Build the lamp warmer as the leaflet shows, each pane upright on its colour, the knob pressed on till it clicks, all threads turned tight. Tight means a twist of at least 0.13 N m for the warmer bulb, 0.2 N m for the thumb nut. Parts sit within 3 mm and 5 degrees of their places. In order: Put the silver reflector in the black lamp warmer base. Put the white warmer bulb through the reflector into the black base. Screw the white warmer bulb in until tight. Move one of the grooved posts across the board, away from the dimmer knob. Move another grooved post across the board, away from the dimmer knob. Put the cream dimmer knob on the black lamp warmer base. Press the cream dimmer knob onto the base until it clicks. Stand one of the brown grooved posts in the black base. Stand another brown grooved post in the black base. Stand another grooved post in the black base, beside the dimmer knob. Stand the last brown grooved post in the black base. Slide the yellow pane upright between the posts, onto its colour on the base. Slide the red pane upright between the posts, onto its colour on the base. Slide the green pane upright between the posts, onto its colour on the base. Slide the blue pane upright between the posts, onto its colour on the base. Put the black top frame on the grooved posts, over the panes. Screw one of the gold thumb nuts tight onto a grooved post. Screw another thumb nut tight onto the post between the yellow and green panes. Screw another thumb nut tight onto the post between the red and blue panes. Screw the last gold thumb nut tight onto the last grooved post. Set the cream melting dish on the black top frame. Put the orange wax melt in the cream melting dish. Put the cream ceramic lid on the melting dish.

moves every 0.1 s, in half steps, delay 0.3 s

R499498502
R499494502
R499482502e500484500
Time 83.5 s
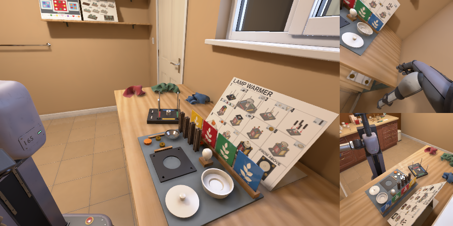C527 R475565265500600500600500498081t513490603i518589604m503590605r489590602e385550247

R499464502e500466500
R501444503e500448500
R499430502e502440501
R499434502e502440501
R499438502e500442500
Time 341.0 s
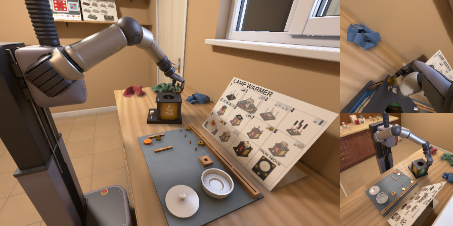C527 R515581468500600500600500496009t509525604i513553605m506538553r492536547e462504406

R498496500500498500500t507519494i502482493
R498496500500494500500t499500500i500499500
R498496500500492500500t500499500i500501500
R498496500500490500500t501498500i501502500
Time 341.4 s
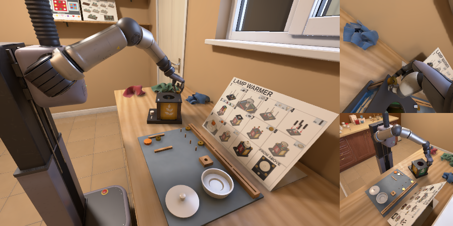C527 R515581468500600500600500495009t509524604i514553605m506538553r492536547e462504407

R498496500500490500500t501497500i500503500
R498498500500484500500t502492500i500507500m500499502r500499502
R498498500500458500500t502492500i499509500m500499505r500499504
R498498500500426500500t502495500i499505500r500500505e528488442
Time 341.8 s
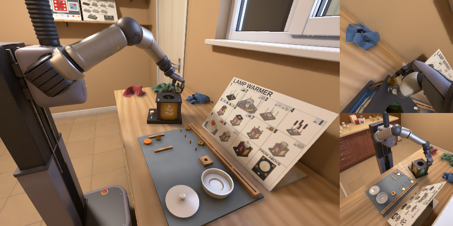C527 R515581469500600500600500500013t509522604i514556605m506538553r492536547e462504406

R498498498500398500500t502498500m500500505r500499505
R498498498500382500500m500500505r500499504
R498500498500380500500r500499503e561548401
R498498500502386498500t501500500r500500502
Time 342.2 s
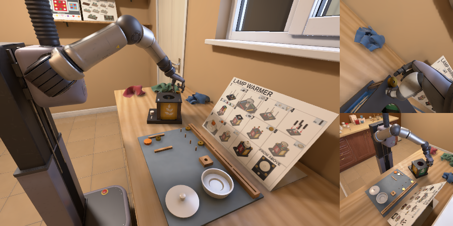C527 R515581469500600500597500525023t511515604i513564606m506537557r492535551e466502399

R500498500502418498500
Rr500500501
hold
R496498502500494500500
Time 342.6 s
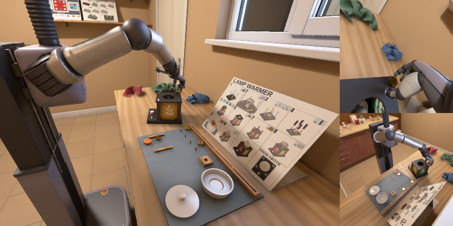C527 R514581468500600499563501578024t512514604i513564606m506537562r492534555e475510384

hold
hold
hold
hold
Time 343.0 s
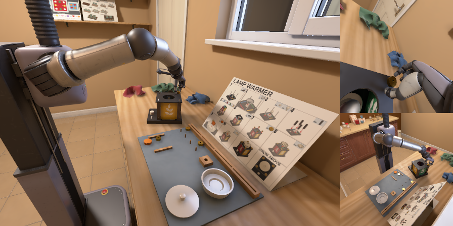C527 R515581468501600500552500586024t512514604i513564606m506537562r492534555e476513383

R498500498500504500500t500505500i500494500
R498502498500506500500
R498500498500508500500i500494500
R498500500500508500500t500504500i500494500m499500501
R498498500500508500500i500494500
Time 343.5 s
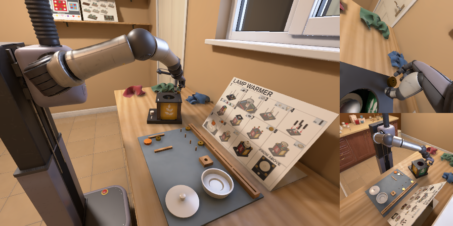C527 R515581468500600500552500585020t513516604i513561606m506537562r492534555e476512383

R498498500500512500500t500504500i500494500
R498498500500522500500t500504500i500499499
R496500500500534500500t500501500
R498500500500542500500t501512497i503483495m500500499r500500499e476466534
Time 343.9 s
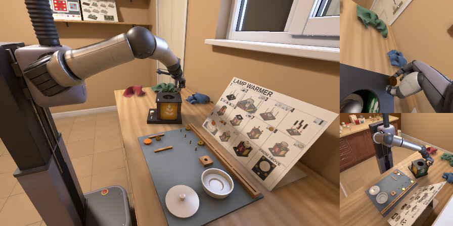C527 R515581468500600500556500583013t513521604i513555606m505537562r492534555e475511384

R498498500500546500500t503524491i505471488m500500497r500500497
R498498498500548498500t505533484i507463480
R498498498500550498500t506533484m500500497r500500498
R498498498500550498500t508533484i506466480m500500497r500500498e475482540
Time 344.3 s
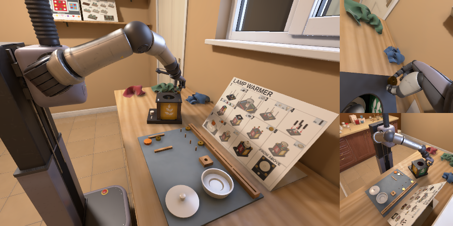C527 R515581468500600500570500572010t511523604i513554606m505537562r492534555e472506389

R498496496500550500500t510533484r500500498
R500496496500550500500t513533485m500500497r500500498
R500496494500548500500
R498496494498540500500t516533484i506467481m500500498r500500498
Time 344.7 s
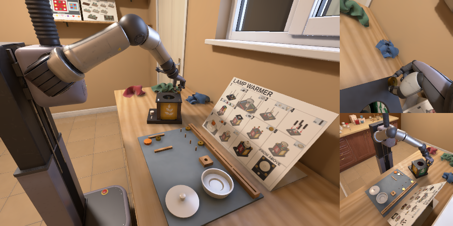C527 R514581469500600500586500551008t506524603i514552605m505537558r492534552e468502395

R498496494498530500500m500500498
R498496494498522500500
R498496494500520500500t516534483m500500498r500501498
R498498494500518500500
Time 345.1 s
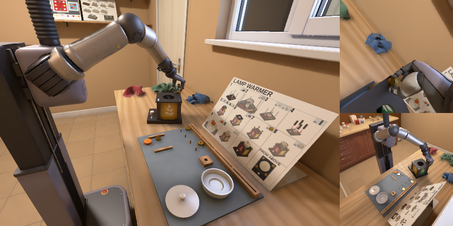C527 R515581469500600500596500529008t505524603i515552605m505537555r492534549e465502400

R498496494500518500500t517534483
R498496494498518500500
R498498498500496500500t518534483i506467482r500501499
hold
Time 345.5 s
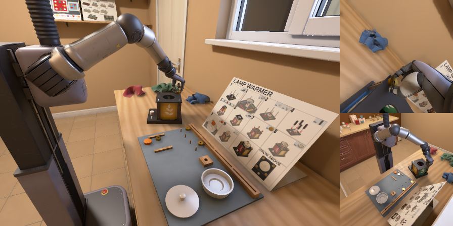C527 R515581469500600501598500519008t506524603i514552605m505537553r492535547e463502402

hold
hold
hold
R496496498t512522492i503479491
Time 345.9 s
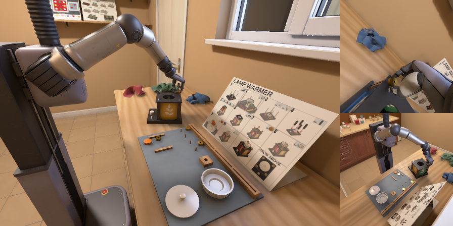C527 R515581469501600501598499519009t508523604i514552606m505537553r492536547e463502402

Rt502504499i500496499
R496494498t500499500i501501500
R496492498t500498500i501502500
R498486498t501497500i501503500
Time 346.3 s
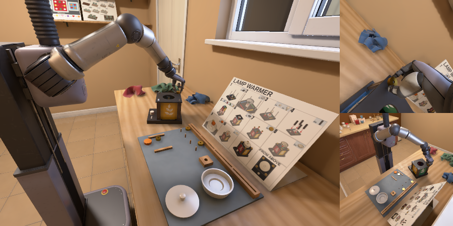C527 R515581469500600501598500520010t508522604i513552606m505537553r492536546e464502402

R498478498t501495500i500505500m500500502r500499501
R498462500t503493500i500510499m500500505r500499504
R498448500t504495500i499508499m500500505r500499504
R498450500i499504500m500500505r500499505
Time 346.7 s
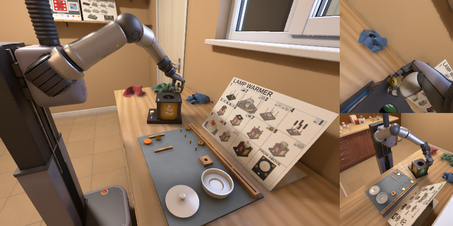C527 R515580468500600501598500519015t508519604i514556606m505537553r492536546e463501402

R498460500m500500504r500499505
Rt501500501m500500504
R498488500r500500503
hold
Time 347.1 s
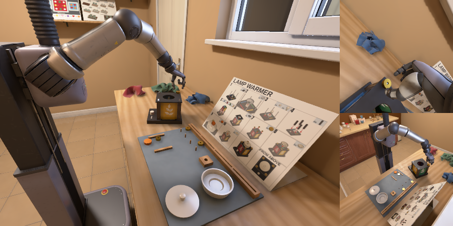C527 R515573468500600501598500519024t512514604i513565606m505537559r492534552e462498400

hold
hold
Re508506495
R498500500e521518482
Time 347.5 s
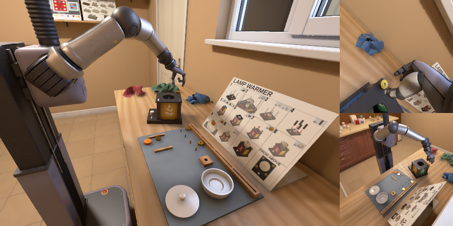C527 R515571468500600501598500519024t512514605i513565606m505537562r492534556e462498400

Re536534471
R498500500e548548464
Re549558462
R498498500e548566464
Re542570469
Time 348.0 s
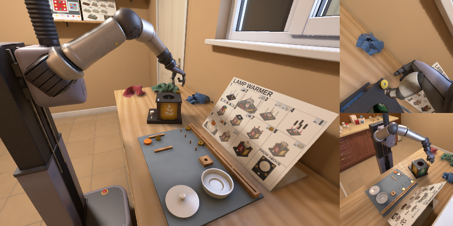C527 R515571468500600500598500519024t512514605i513565606m505537562r492534556e466502396

Re538576473
Re532578478
hold
Re512536493
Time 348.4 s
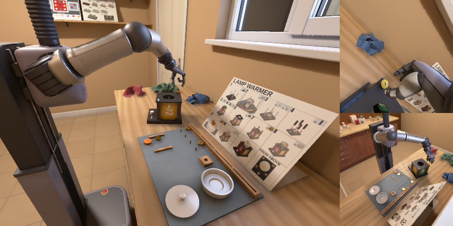C527 R514571469500600500598500519024t512514605i513565606m505537562r492534556e474512391

hold
hold
hold
hold
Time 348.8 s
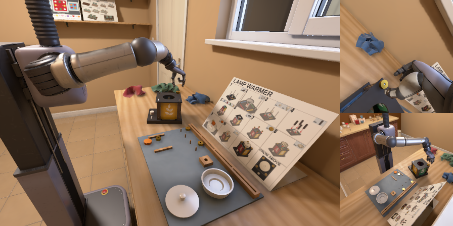C527 R515571468500600501598500519024t512514605i513565606m505537562r492534556e476520389

R495490492500492500500t501501500i500498500
R493484484500480500500t501506499i500493499m500500499r500500499
R488482469500464500500t500503500i499498500m500499500r499500500
R483488455500450500500t500501500r499500500
R476496442500436500500i500501500m500500501r500500501e514506395
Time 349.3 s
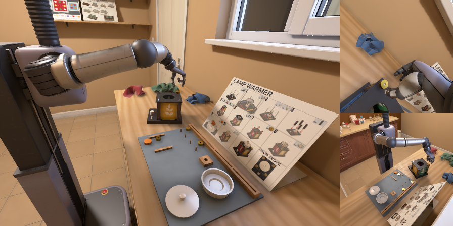C527 R514571468500600501598500521023t513514605i513563606m505537562r492534556e477519387

R471502434500424500500r501500500e512518385
R469508430500418500500
R469510428500414500500
R471514426500414500500
